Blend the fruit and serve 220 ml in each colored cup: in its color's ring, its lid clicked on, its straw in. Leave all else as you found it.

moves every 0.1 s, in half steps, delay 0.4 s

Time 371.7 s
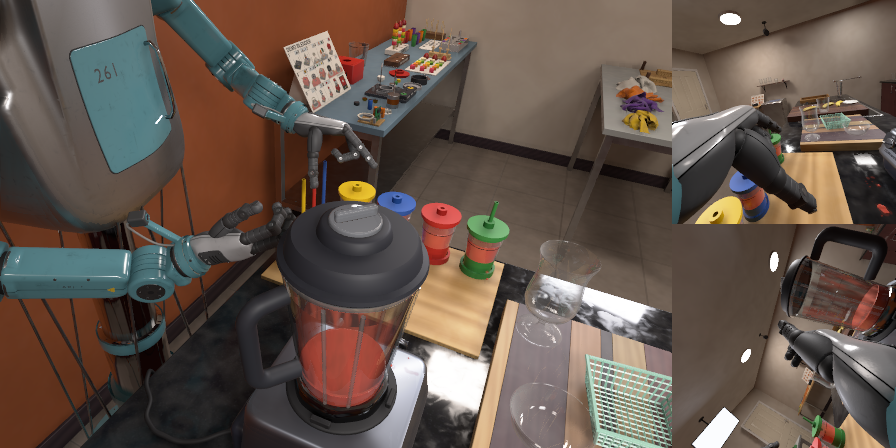C534 R478590400558449563570492429000t565595580i523580605m505584611e368600372 L507604448533575443407536494073t515513623i516394623m507456574e438583540

L491502553529522507500t500487500i500512500
L491504553529522507500t500486500i500512500
L491504555527522508500t500489500i500512500
L491504555527520508500t500491500i500505500
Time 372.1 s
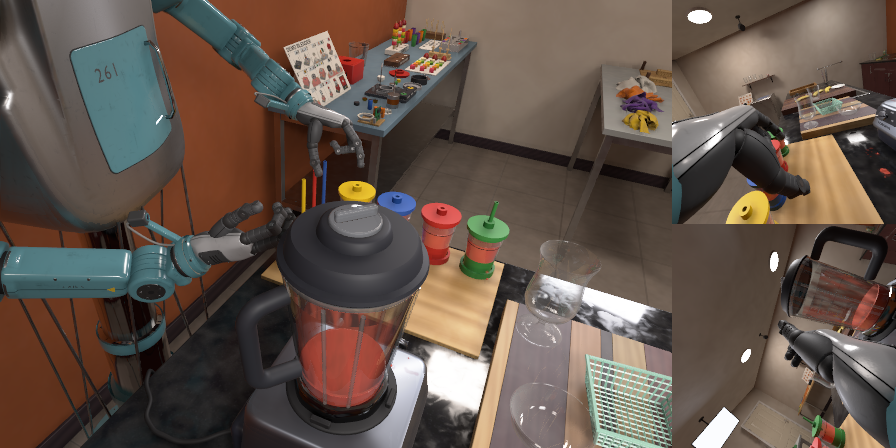C534 R478590400558449563570492429000t565595580i523580605m505584611e368600372 L504605460521587455406531515044t515493624i515413625m507456574e442567554

L491504555529520507500t500497500i500505500
L491504553529522507500t500497500i500504500
L491504553527522508500t500501500i500502500
L492504551527520506500t501493498i501508498m500500499
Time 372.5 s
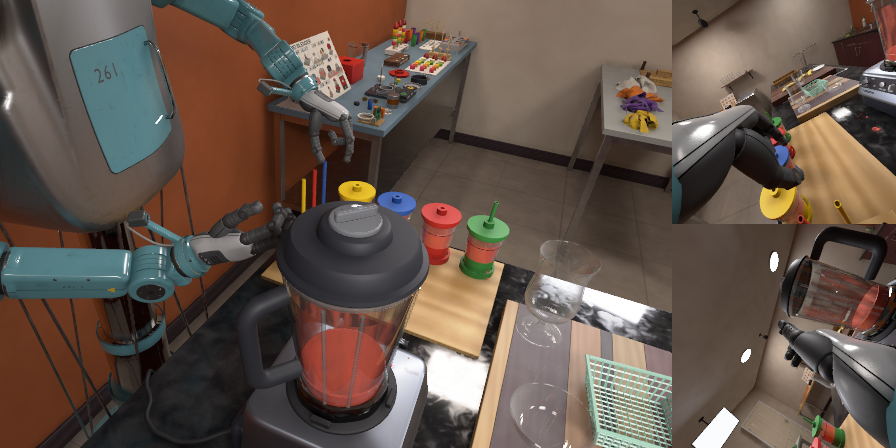C534 R478590400558449563570492429000t565595580i523580605m505584611e368600372 L502606471511595470408522534024t515480624i515427625m507456574e442558560

L492504543523518506500t500498500i500501500m499500501
L494502525514510505500t500495499i500505499m499500500
Lt500491498i501509498m500500498
Lt500501500i500498500m500500501
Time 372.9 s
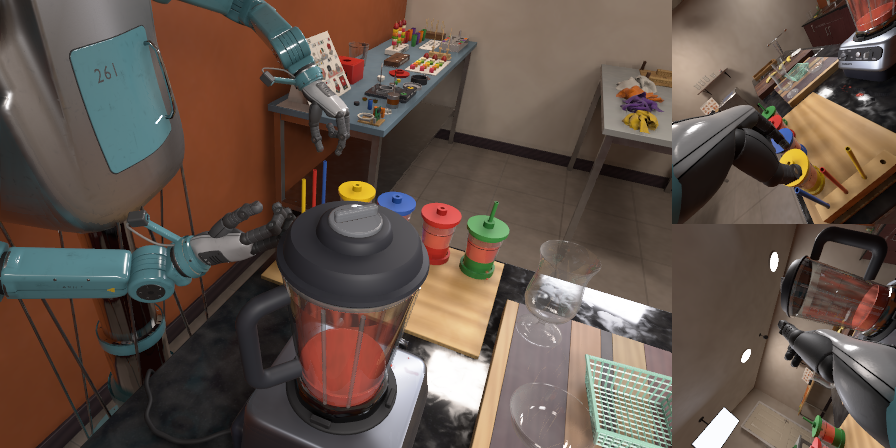C534 R478590400558449563570492429000t565595580i523580605m505584611e368600372 L500607485502600491415507553017t515476624i515432625m507456574e441547565

Lm500500501
L500500500t500506502
Li499497501
hold
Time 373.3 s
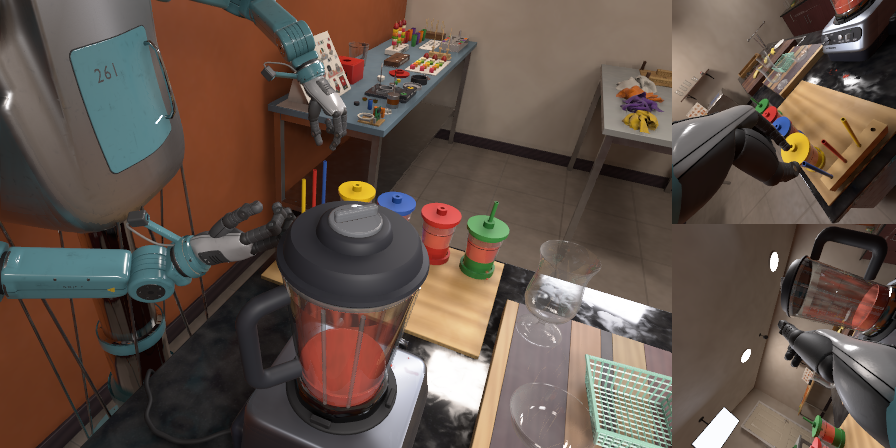C534 R478590400558449563570492429000t565595580i523580605m505584611e368600372 L498608490500600500419500558009t515470623i516438624m506456573e441546565

hold
L500526502
L500552504
L498556504
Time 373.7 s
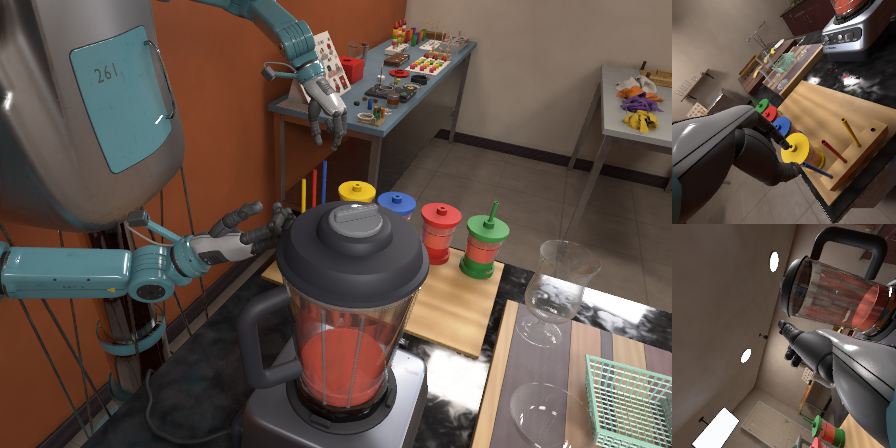C534 R478590400558449563570492429000t565595580i523580605m505584611e368600372 L498608490500600500419500558014t515474624i516433625m506456574e441546565

L498548502
L498544500
L500538500
L500522500
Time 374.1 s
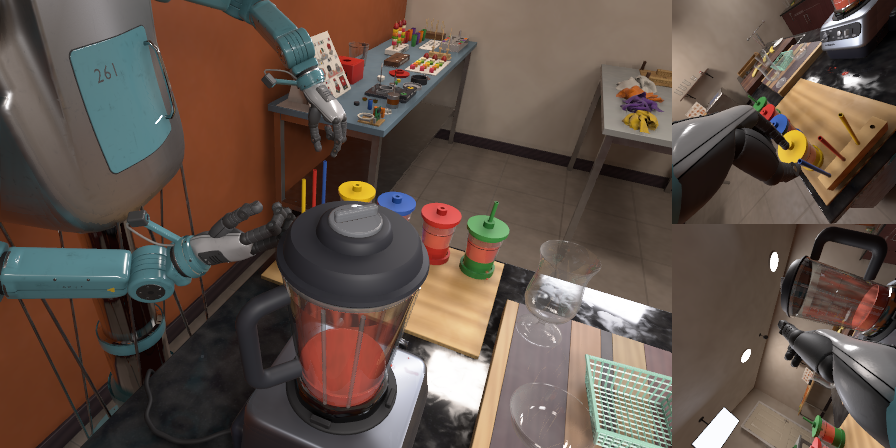C534 R478590400558449563570492429000t565595580i523580605m505584611e368600372 L498613490500600500419500558015t515474625i515432626m506456574e441548564

L500506500e504496500
hold
hold
Lt500495500i500504500
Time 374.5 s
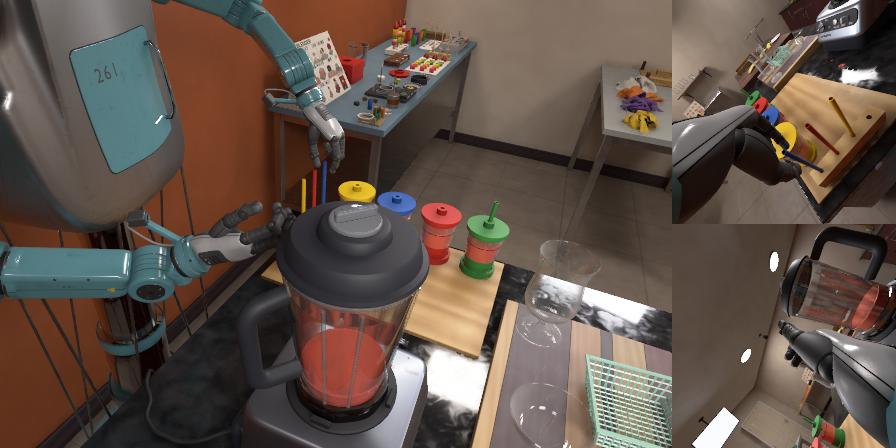C534 R478590400558449563570492429000t565595580i523580605m505584611e368600372 L498623491500600500419500558015t515474625i515432626m506456574e441552563

Lt500493500i500506500
Lt500493500i500506500
Lt500494500i501506500
Lt500495500i501506500
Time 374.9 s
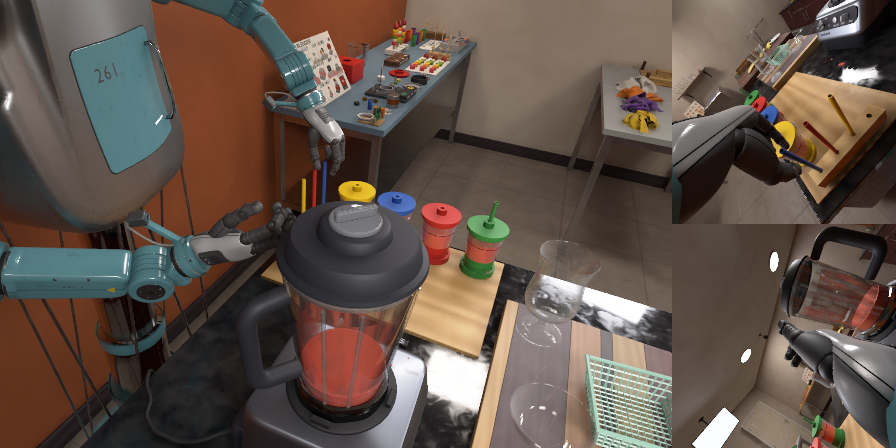C534 R478590400558449563570492429000t565595580i523580605m505584611e368600372 L498623491500600500419500558015t515474625i515432626m506456574e442551563

Lt500495500i501506500
Lt500494500i501506500
Lt500494500i501506500
Lt500496498i500505498
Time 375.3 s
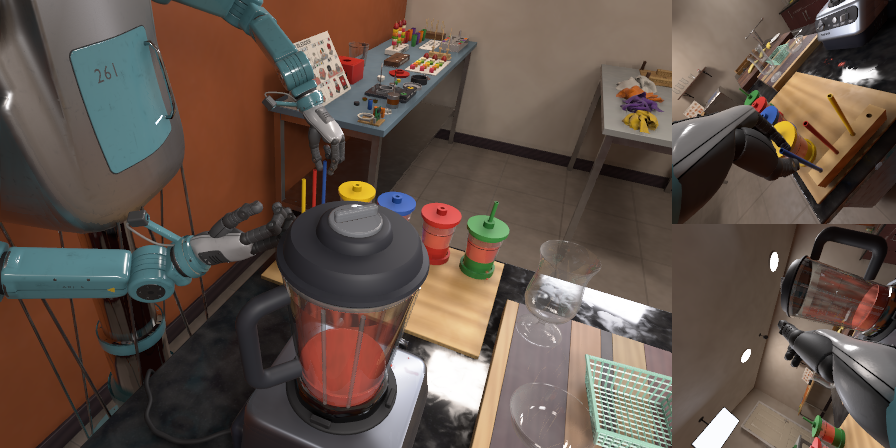C534 R478590400558449563570492429000t565595580i523580605m505584611e368600372 L498623491500600500419500558005t515467625i515439626m506456574e442551563

Lt501491496i501510495m500500498
Lt501485494i502515493m500500497
Lm500500497
Lm500500497
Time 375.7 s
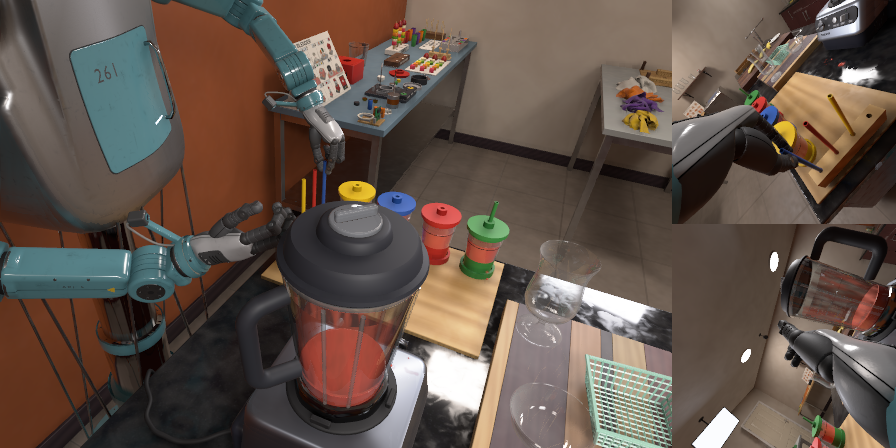C534 R478590400558449563570492429000t565595580i523580605m505584611e368600372 L498623491500600500419500558000t515463626i516443627m506456574e442551563

Lt502485495m500500497
Lm500500497
Lm500500497
hold
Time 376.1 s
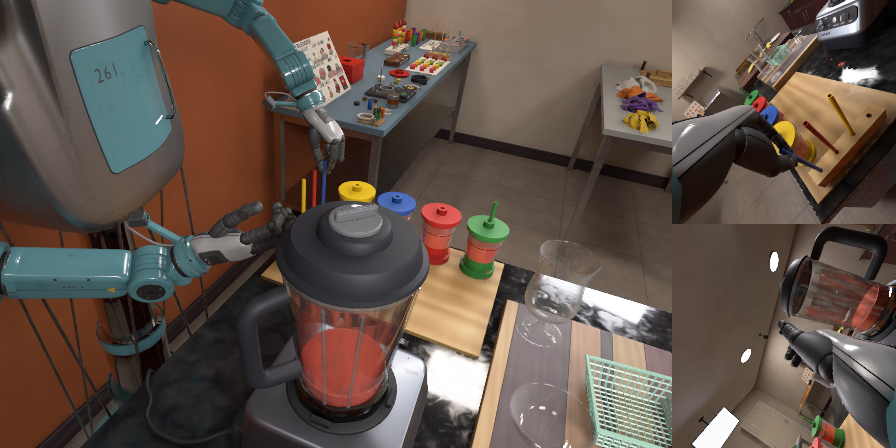C534 R478590400558449563570492429000t565595580i523580605m505584611e368600372 L498623491500600500419500558000t515462624i516445625m506456572e442551563

L500498500m500500497
L500488500
L500474500
L500454500m500500497
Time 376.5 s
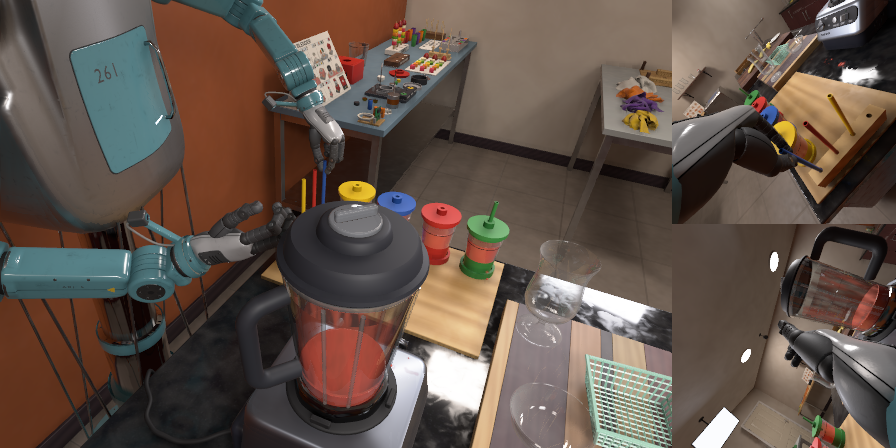C534 R478590400558449563570492429000t565595580i523580605m505584611e368600372 L498623491500600500419500558000t515462624i516445625m506456568e442551563

L500434500
L500414500
L502404500
L514400499496500500500
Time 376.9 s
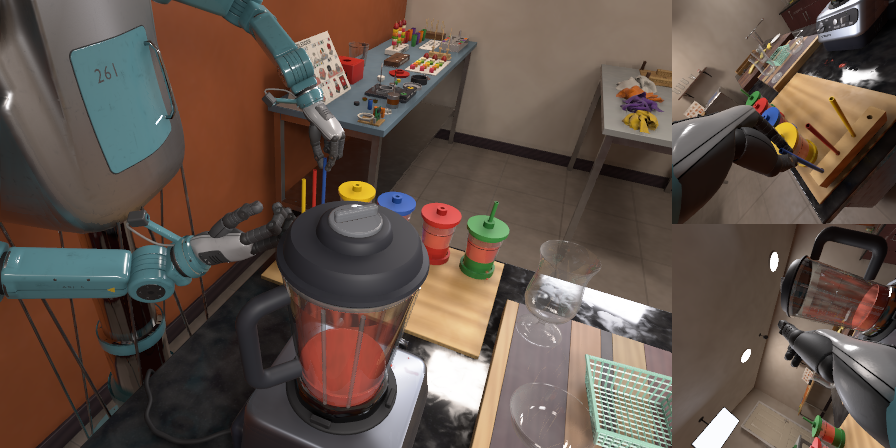C534 R478590400558449563570492429000t565595580i523580605m505584611e368600372 L498621491500600500419500558000t515462624i516445625m506456566e441550563

L532406495494500501500
L559428491488498499500
L583454489482498500500
L597480487478498500500
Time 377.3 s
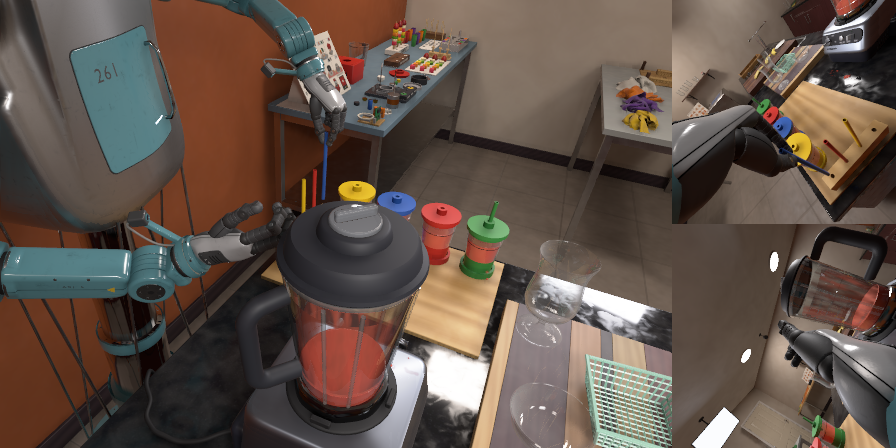C534 R478590400558449563570492429000t565595580i523580605m505584611e368600372 L499601491500600500419500558000t515462624i516445625m506456563e441542566

L603498485476496498500
L603506485476496498500e546522458
L601506485478496498500
L587506488482496498500
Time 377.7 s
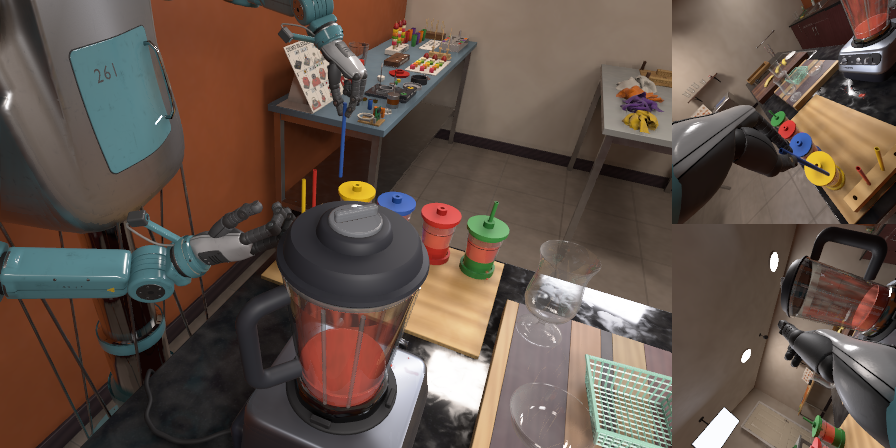C534 R478590400558449563570492429000t565595580i523580605m505584611e368600372 L510588489500600491418505557000t515462624i516445625m506456563e445541564

L567508490486496499500
L538506495492498499500
L512502499
hold
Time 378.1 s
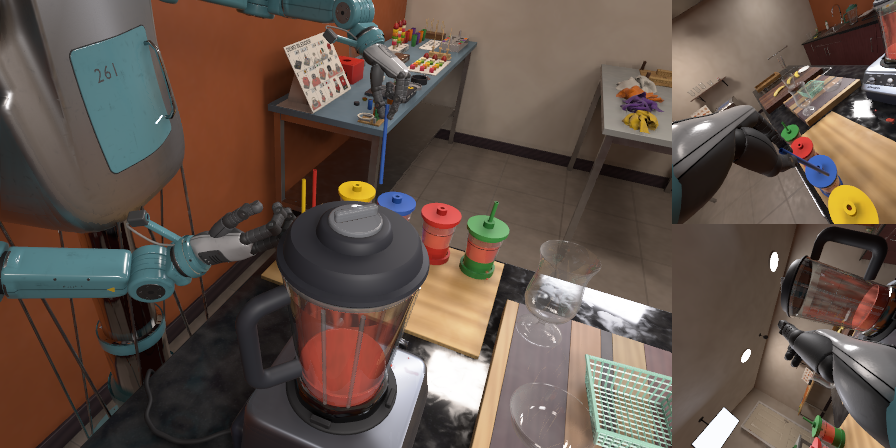C534 R478590400558449563570492429000t565595580i523580605m505584611e368600372 L532587485501596474417515553000t515462624i516445625m506456563e455546555

hold
hold
hold
hold
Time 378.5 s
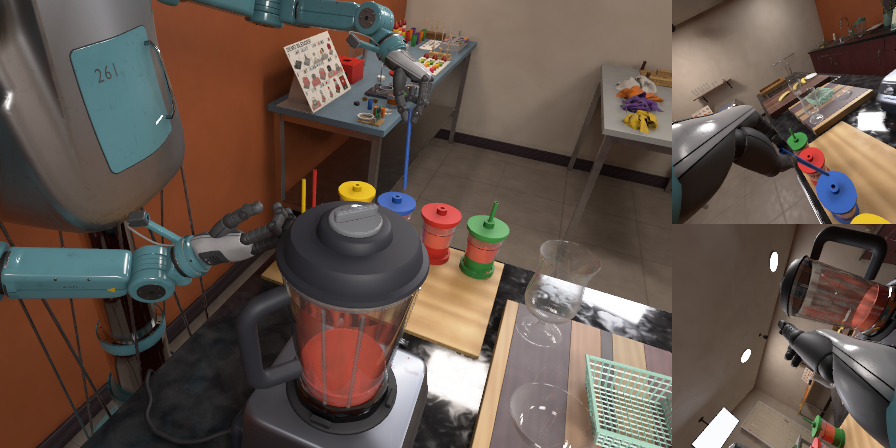C534 R478590400558449563570492429000t565595580i523580605m505584611e368600372 L541588483501594467416519551000t515462624i516445625m506456563e460549549

L488514505
L481526508
L485524509
L495514509
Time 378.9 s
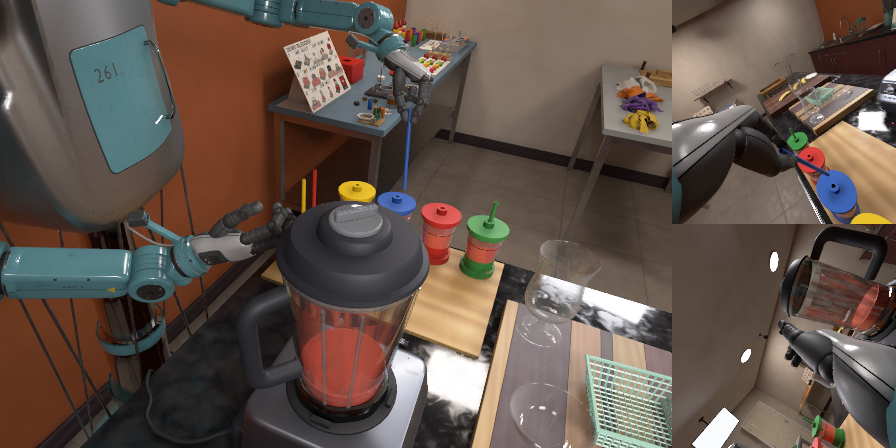C534 R478590400558449563570492429000t565595580i523580605m505584611e368600372 L541588483502594467416519551000t515462624i516445625m506456563e460549549

L501510506
L501510506
L499508506
L498508504502500500500
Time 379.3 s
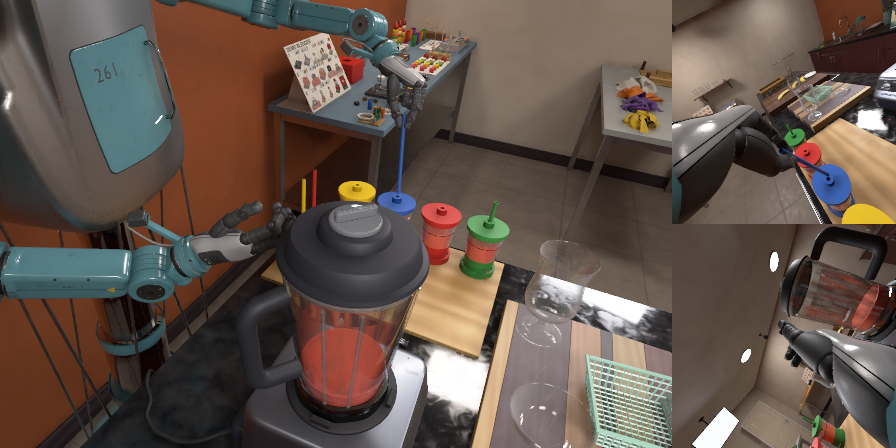C534 R478590400558449563570492429000t565595580i523580605m505584611e368600372 L539592485502594467416519551000t515462624i516445625m506456563e457550551

L501502486512500501500
L501498464524500502500
L504496451530500501500
L504498455528500501500
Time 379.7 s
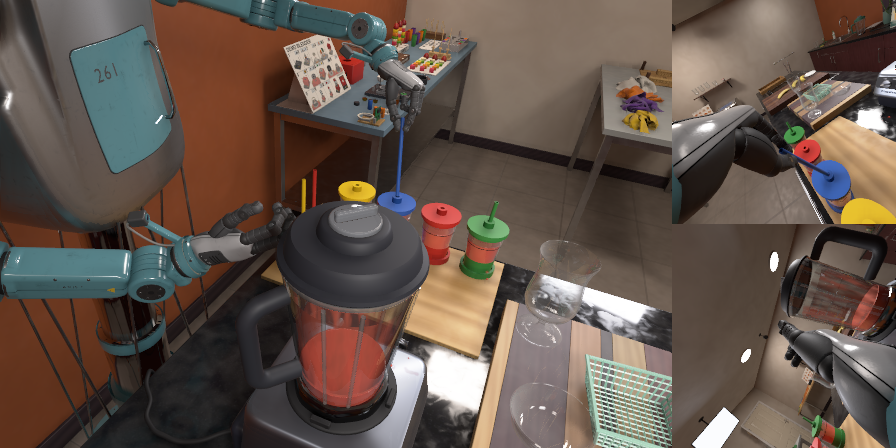C534 R478590400558449563570492429000t565595580i523580605m505584611e368600372 L539594486502594467416519551000t515462624i516445625m506456563e457551552

L502498474518500500500
hold
hold
hold
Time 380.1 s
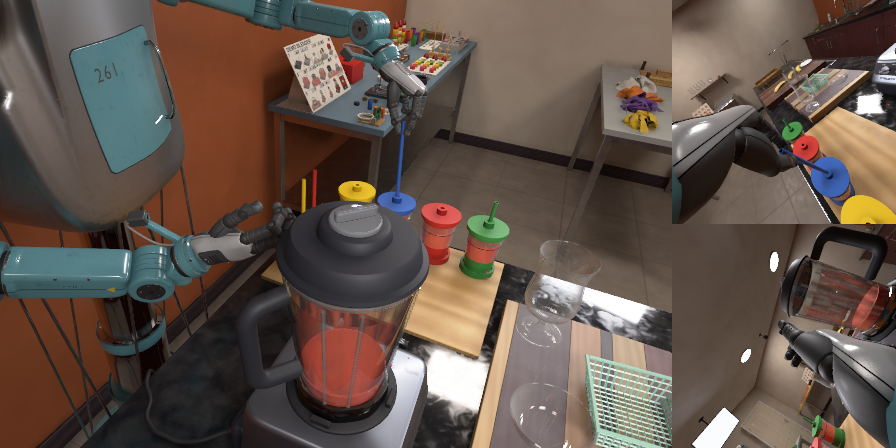C534 R478590400558449563570492429000t565595580i523580605m505584611e368600372 L539594479500599484416509554000t515462624i516445625m506456563e463549545

L500506482510500499500
L501518468520500500500
L502540474516500501500
L501566492e503518484
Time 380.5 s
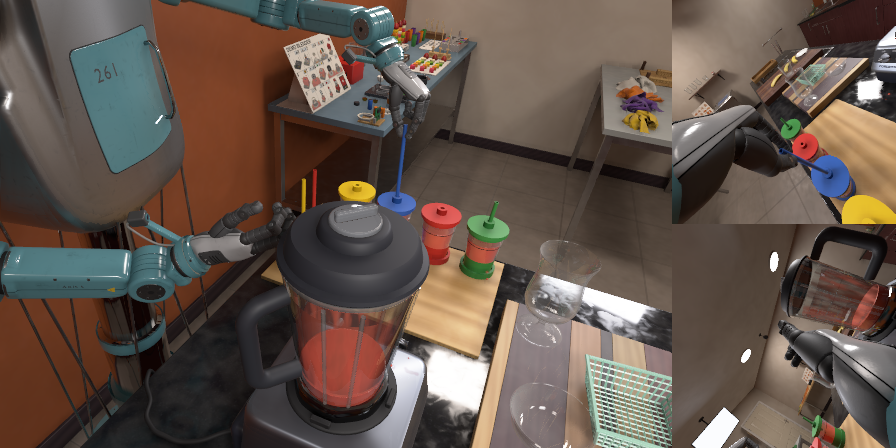C534 R478590400558449563570492429000t565595580i523580605m505584611e368600372 L539594478500599489416506554000t515462624i516445625m506456563e464549544

L500582502
L500584502
L498576500
L500560500
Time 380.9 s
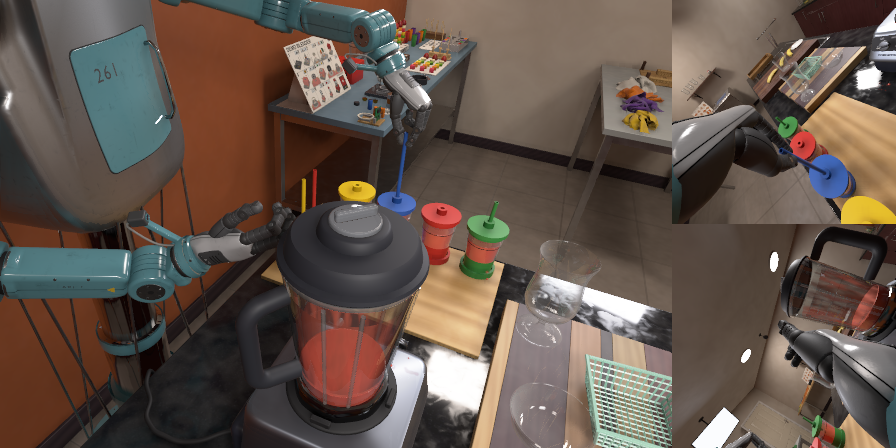C534 R478590399558449563570492429000t565595580i523580605m505584611e368600372 L539600473500600499416501554000t515462624i516445625m506456563e467551538

L500542500
L500526500t503485494i502513495m500499499
L500512500
hold
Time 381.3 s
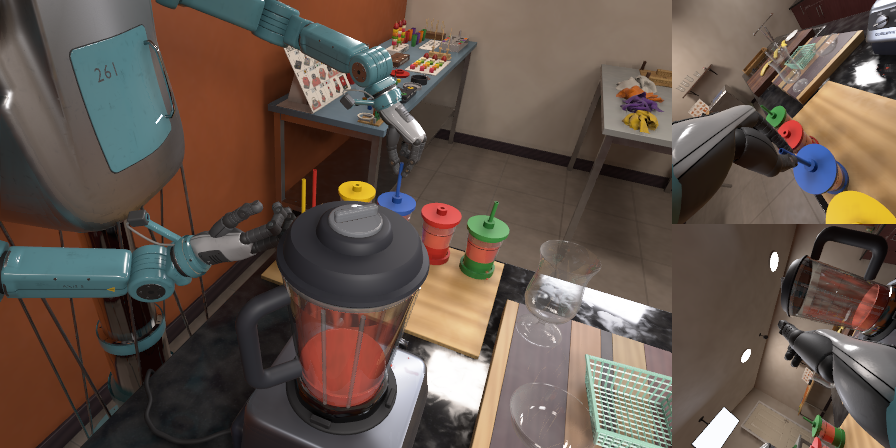C534 R478590400558449563570492429000t565595580i523580605m505584611e368600372 L539616474500600499416500554000t515462624i516445625m506456563e466556535

L500500500
hold
Lt502489496i502510496
Lt500496499i500504499
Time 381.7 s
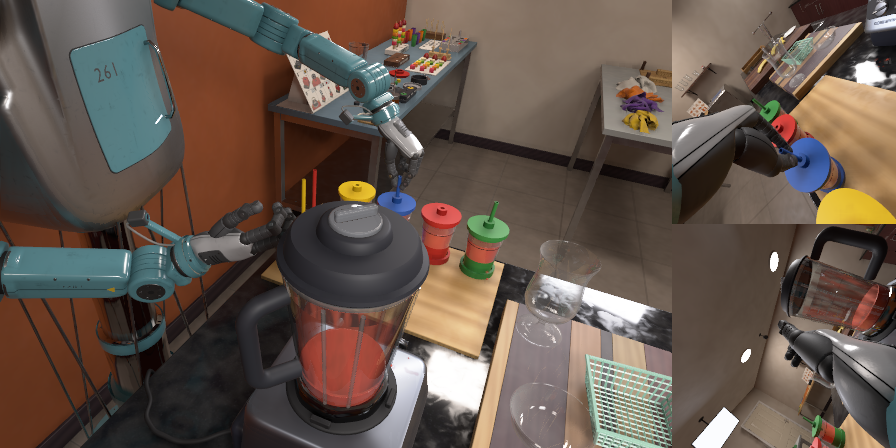C534 R478590400558449563570492429000t565595580i523580605m505584611e368600372 L539622474500600499416501554000t516462624i516444625m506455562e466559534

Lt500501500i500499500
Lt500501500i500499500
Lt500502500i500498500
Lt500502500i500498500
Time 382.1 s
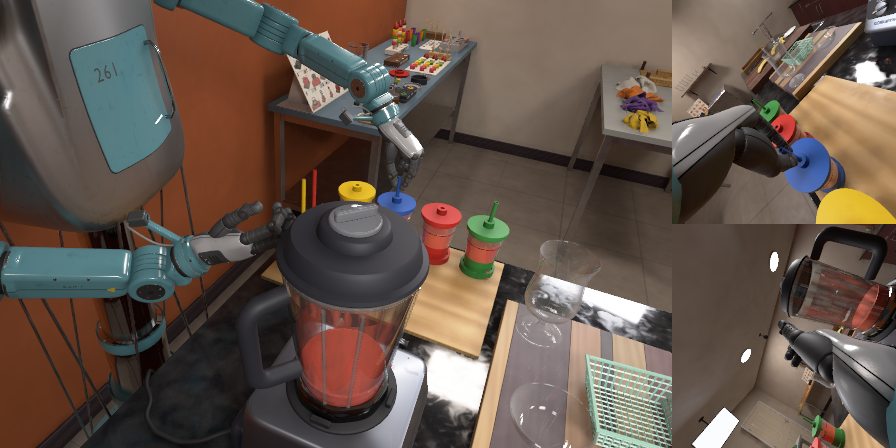C534 R478590400558449563570492429000t565595580i523580605m505584611e368600372 L539622474500600499416501554000t516462624i516444625m506455562e466559534

Lt500506500i499494500m500500502
Lt500507500i499493500
Lm500501507
Lm500503506
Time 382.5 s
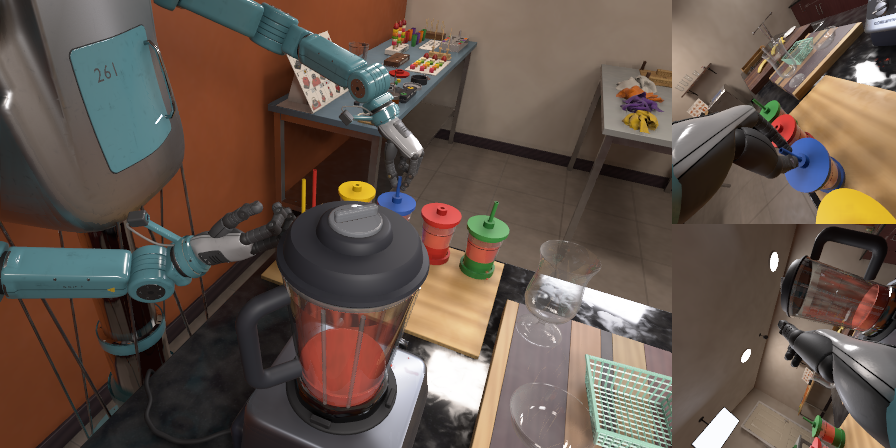C534 R478590400558449563570492429000t565595580i523580605m505584611e368600372 L539622474500600499416501554000t516464624i516442626m506455562e466559534

Lm500501507
Lm500499504
Lm500499504
hold
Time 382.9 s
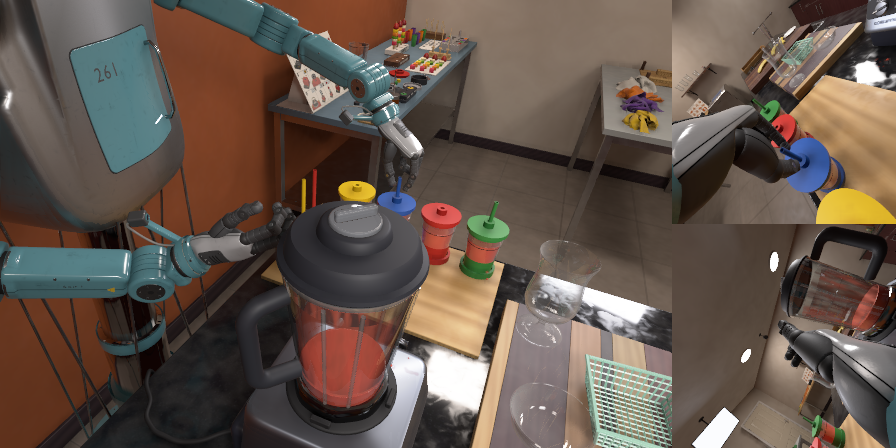C534 R478590400558449563570492429000t565595580i523580605m505584611e368600372 L539622474500600499416501554010t516470624i515436626m506455565e466559534

hold
L500468500t499503500i500498500m500500501
L500432500
L500410500
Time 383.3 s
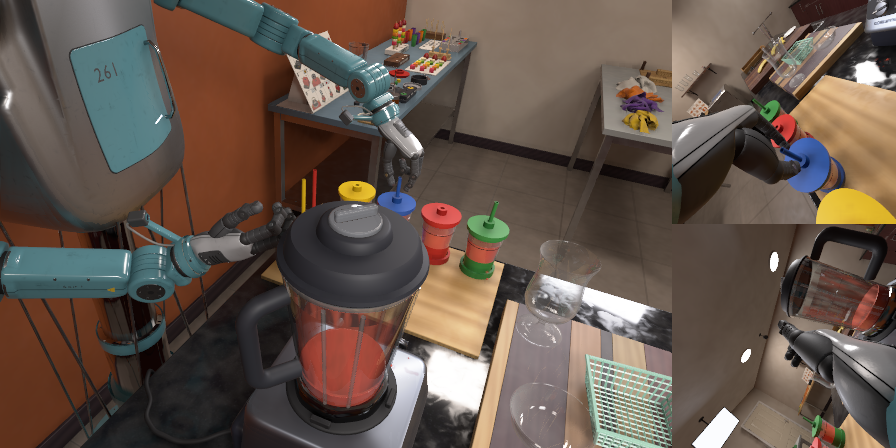C534 R478590400558449563570492429000t565595580i523580605m505584611e368600372 L539622474500600499416501554011t516471624i515434626m506456572e466559534

L500402500e508456519
L500400500e510450517
L496400500e507456513
L474412504500508502500
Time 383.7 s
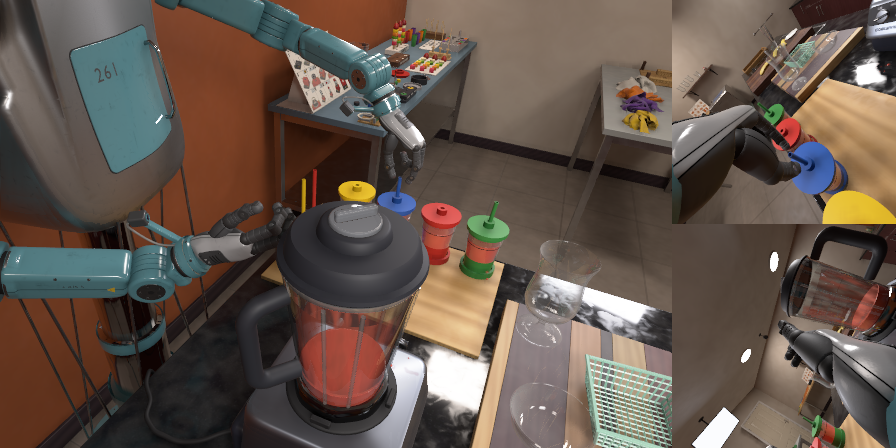C534 R478590400558449563570492429000t565595580i523580605m505584611e368600372 L539613474501600499416501554014t515474624i515433626m506456574e466554537

L450428506500518502500
L427460511500526500500
L409486512500532500500
L401500513500536502500
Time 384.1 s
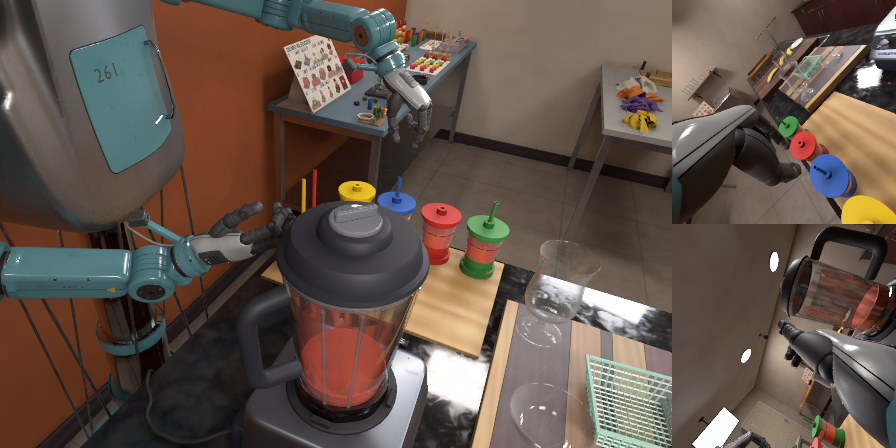C534 R478590400558449563570492429000t565595580i523580605m505584611e368600372 L538591474501600499416501555015t515474624i515433626m506456574e467545541

L401502513500536502500
L401502513500536502500
L403504511500536500500
L413526510500532500500
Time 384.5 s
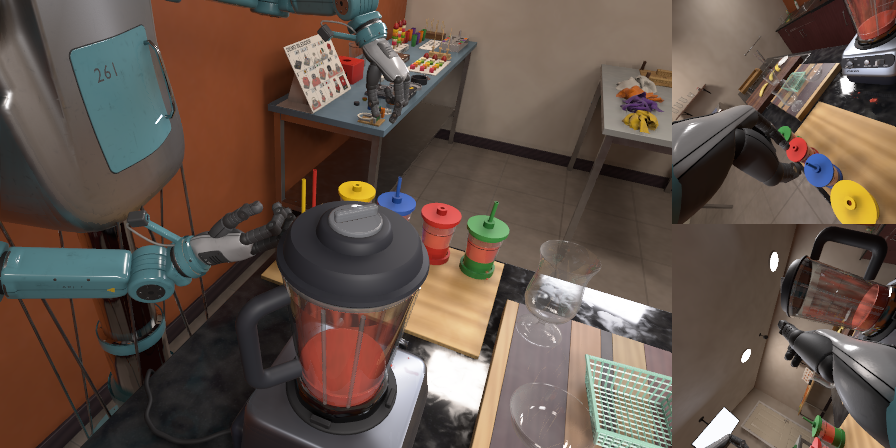C534 R478590400558449563570492429000t565595580i523580605m505584611e368600372 L524584475501600499427501568015t515474624i515433626m506456574e462543549

L426550509500526502500
L456576506500516502500e479510512
L486590501500506502500e494518501
L500584500
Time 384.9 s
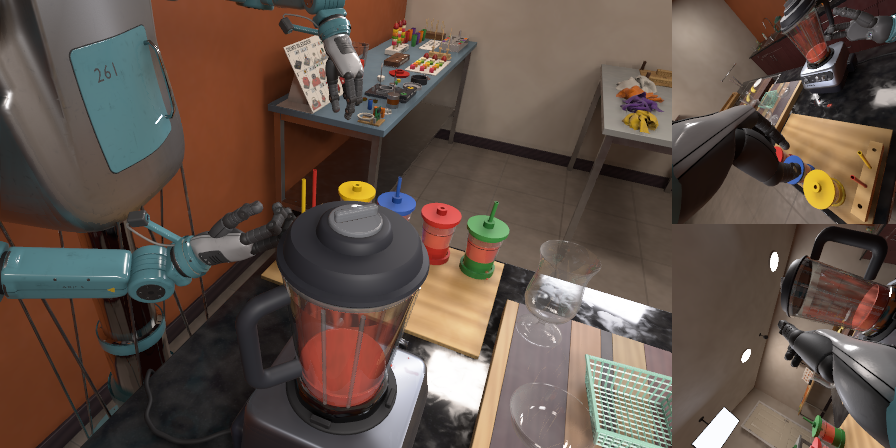C534 R478590400558449563570492429000t565595580i523580605m505584611e368600372 L503584478501600500447501585015t515474624i515433626m506456574e452541559

L500568500
L498538500
hold
L500500500
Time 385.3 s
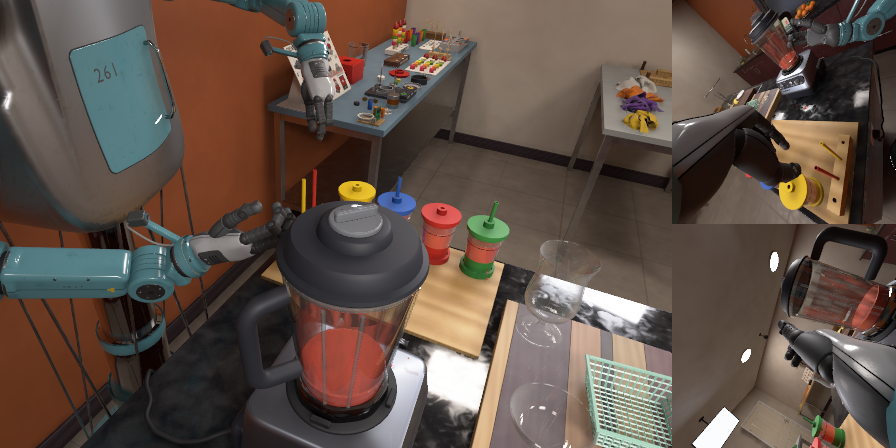C534 R478590400558449563570492429000t565595580i523580605m505584611e368600372 L493601479500600500459500591015t515474624i515433626m506456574e447545562

hold
hold
hold
L502526500
